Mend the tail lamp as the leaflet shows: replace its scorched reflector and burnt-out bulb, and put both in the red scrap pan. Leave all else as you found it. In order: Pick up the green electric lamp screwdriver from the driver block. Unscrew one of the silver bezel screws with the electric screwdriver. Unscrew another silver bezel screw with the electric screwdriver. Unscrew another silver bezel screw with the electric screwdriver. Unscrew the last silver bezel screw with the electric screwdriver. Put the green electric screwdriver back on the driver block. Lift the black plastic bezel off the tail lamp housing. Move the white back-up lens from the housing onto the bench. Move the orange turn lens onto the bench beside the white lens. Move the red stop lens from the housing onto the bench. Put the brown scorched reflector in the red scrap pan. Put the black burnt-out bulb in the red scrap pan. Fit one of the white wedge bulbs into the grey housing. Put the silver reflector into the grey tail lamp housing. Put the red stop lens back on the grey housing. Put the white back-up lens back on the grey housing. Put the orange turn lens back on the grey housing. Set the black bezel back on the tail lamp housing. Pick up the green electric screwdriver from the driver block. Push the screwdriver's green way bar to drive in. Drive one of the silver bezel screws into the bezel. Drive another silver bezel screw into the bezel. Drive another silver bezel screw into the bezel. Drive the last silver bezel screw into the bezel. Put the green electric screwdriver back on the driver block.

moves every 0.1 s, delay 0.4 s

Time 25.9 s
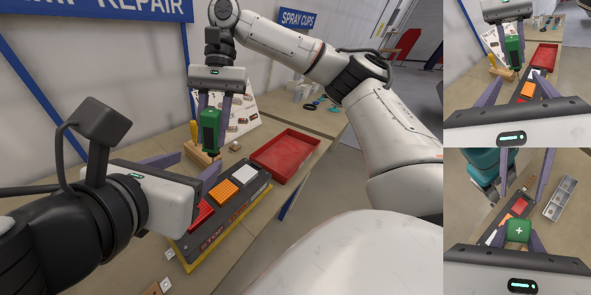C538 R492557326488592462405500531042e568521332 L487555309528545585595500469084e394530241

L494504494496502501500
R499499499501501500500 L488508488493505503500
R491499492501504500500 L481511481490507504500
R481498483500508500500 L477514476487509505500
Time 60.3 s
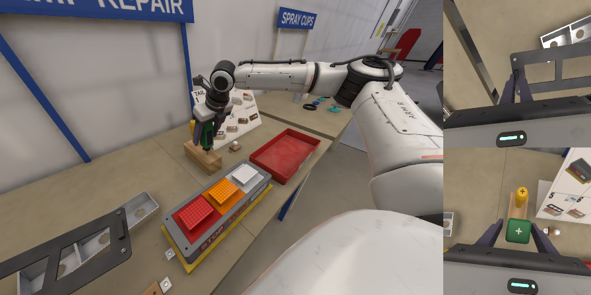C538 R483584373473592530574500567078e573521331 L371588240501600500583499555011e379535167

hold
hold
hold
hold
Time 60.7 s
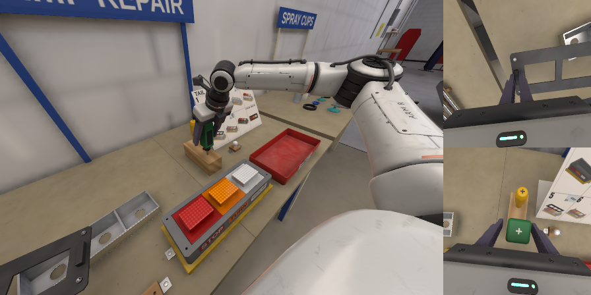C538 R483584373473592530574500567078e573521331 L357590233501600500585499553011e380537162

hold
L501499502
hold
hold
hold
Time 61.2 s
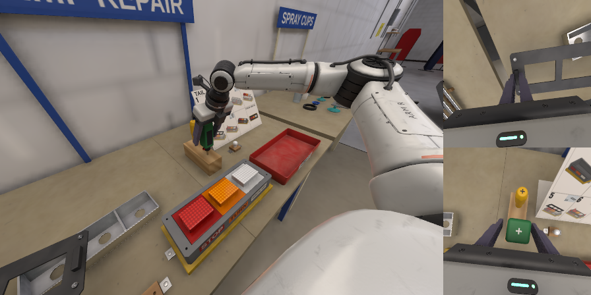C538 R483584373473592530574500567078e573521331 L354591232500600500585500553011e380537162

R503489496
R507477493
R509470491
R510469490
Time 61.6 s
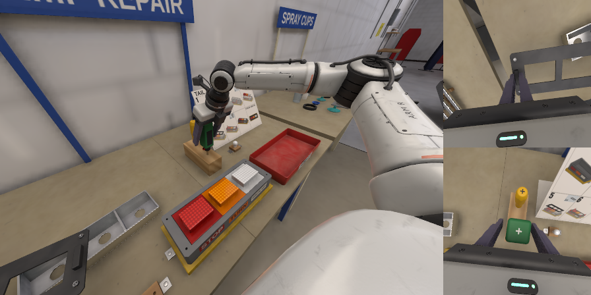C538 R482584373473592530574500567078e573521331 L355591232500600500585500553011e380537162

R510467489e508487493
R511468488499498499500
R511481488498492498500
R512496488497486497500
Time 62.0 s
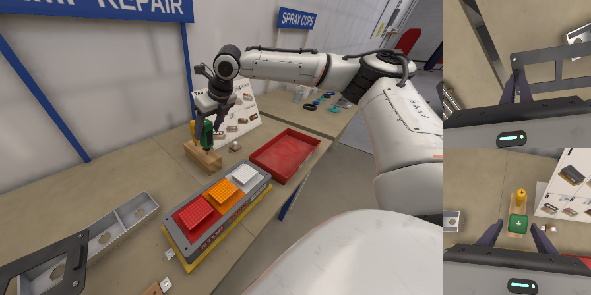C538 R485576371473591530574500567078e575519330 L355591232500600500585500553011e380537163

R512505487497483497500
R512509487497482496500
R512511487497482496500
R513511487498482496494
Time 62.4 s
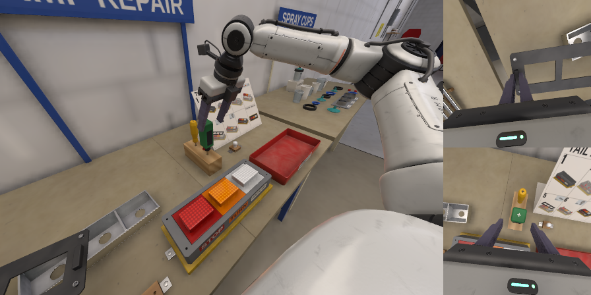C538 R490564365472592526568500573078e579516327 L355591232500600500585500553011e380537163

R513511487498482495500
R512512488498482495500
R512512489499483495500e505502498
R512511489499483496500
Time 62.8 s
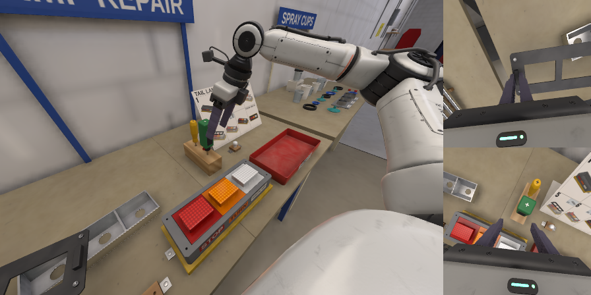C538 R495567360472595516549500587078e584519326 L355591232500600500585500553011e380537162

R513511488499482495500
R513512488499482495500
R512512489500482495500
R513512490500482495500
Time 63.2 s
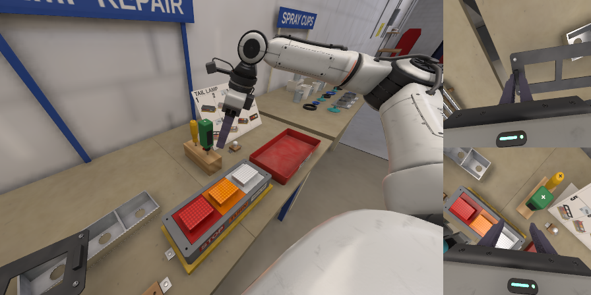C538 R501572354476597505520500598072e587522325 L355591232500600500585500553011e380537162

R513512490501482495500
R513512490501482495500
R512512490501483496500
R513512490501483496500e504502498
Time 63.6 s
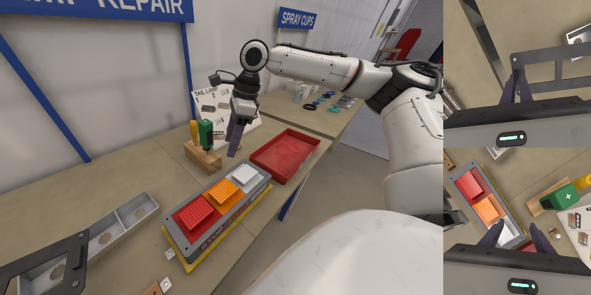C538 R507578349483598499492500600072e588524325 L355591232500600500585500553011e380537162

R513512491502482495500e504500498
R512512491502482495500
R512512491502483496500
R511511492502484497500
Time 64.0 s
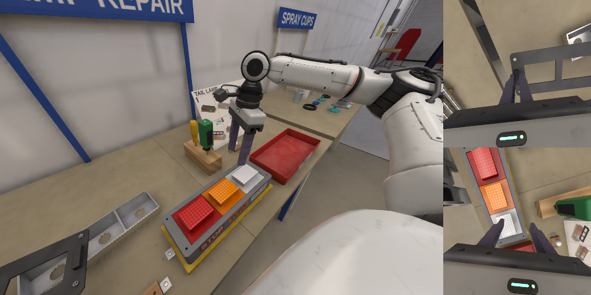C538 R512583344490599497466500594072e590526325 L355591232500600500585500553011e380537162

R509509493502486497500
R507507495502490498500
R504504497501495499500
hold
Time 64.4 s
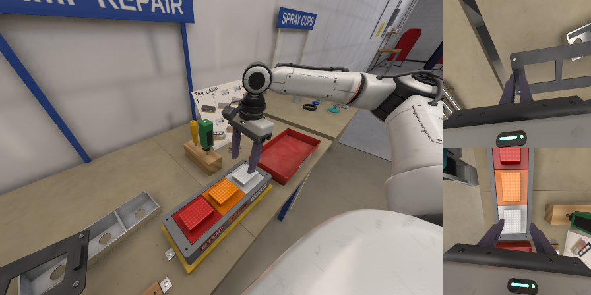C538 R518589340497600498442500581072e592527324 L355592232500600500585500553011e380537162

hold
hold
R500509500
R500518500
